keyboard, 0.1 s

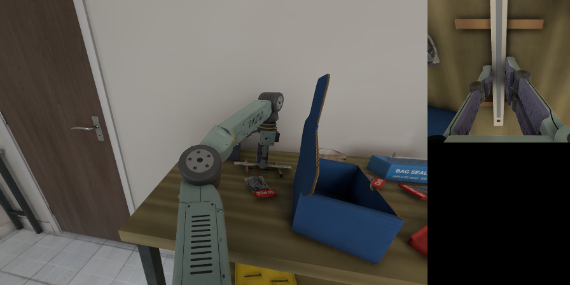R 204 286 532, 0 100 0, 17 0 98, 18. Base. Camera 1387, 0 35 94, 100 0 0

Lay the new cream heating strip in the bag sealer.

> a14 r7 s3 i2 l1 x6
